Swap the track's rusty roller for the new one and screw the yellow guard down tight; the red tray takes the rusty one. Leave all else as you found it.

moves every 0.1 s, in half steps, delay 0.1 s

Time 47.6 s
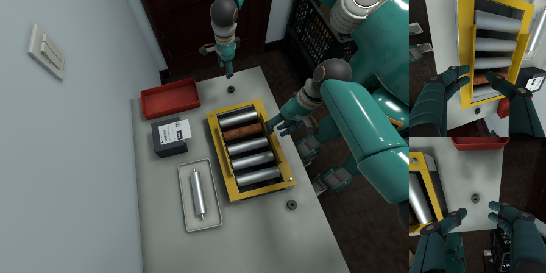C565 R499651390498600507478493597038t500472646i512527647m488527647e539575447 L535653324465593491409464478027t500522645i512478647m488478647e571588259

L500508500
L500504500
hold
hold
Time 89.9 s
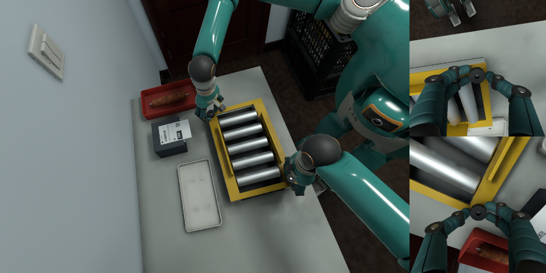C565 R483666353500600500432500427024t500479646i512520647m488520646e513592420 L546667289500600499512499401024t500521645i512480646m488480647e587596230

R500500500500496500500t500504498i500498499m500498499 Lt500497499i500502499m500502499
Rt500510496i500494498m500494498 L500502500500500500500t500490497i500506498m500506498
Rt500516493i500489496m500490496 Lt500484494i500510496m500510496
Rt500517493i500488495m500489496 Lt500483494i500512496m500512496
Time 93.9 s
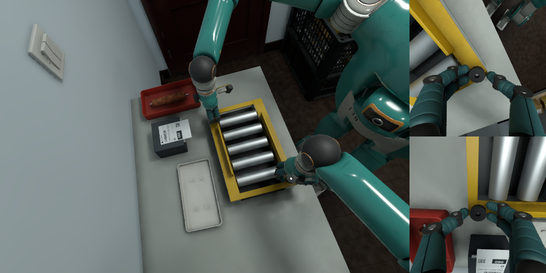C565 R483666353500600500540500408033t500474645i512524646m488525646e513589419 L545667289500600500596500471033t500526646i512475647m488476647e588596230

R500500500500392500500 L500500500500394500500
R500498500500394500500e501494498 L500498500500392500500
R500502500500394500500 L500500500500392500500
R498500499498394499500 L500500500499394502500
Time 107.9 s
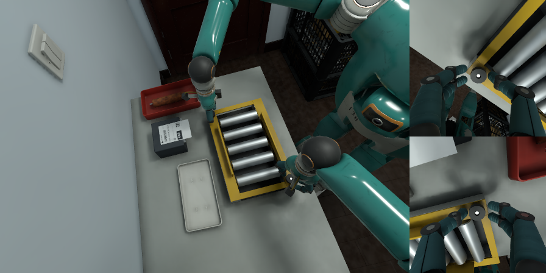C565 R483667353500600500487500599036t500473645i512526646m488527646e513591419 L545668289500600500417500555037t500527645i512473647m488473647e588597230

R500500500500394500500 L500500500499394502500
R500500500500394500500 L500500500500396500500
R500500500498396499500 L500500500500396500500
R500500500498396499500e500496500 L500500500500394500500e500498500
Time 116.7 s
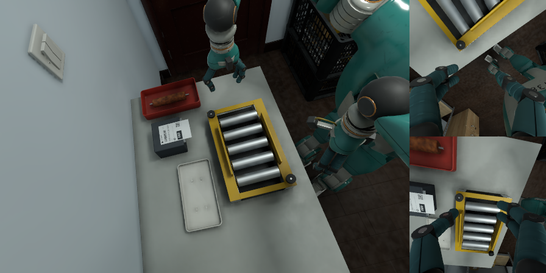C565 R497634362499600500591500541070t500456646i512542647m488543647e523578432 L560635299500600500544500590069t500544645i512458646m488458646e591574232

hold
hold
hold
hold
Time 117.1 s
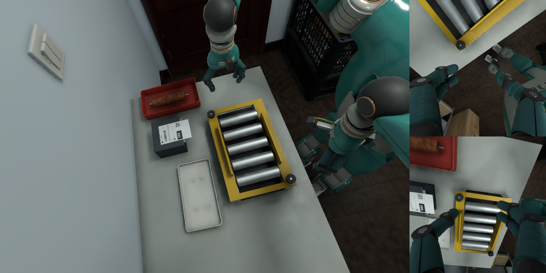C565 R497634362499600500591501541070t500456646i512543647m488543647e523578432 L560635299500600500544500590069t500544645i512458646m488458646e591574232

hold
hold
hold
hold
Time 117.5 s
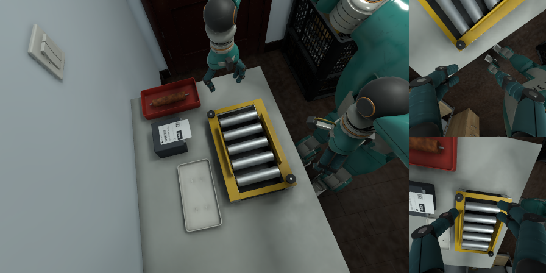C565 R497634362499600500591500541070t500456646i512543647m488543647e523578432 L560635299500600500544500590069t500544645i512458646m488458646e591574232

done
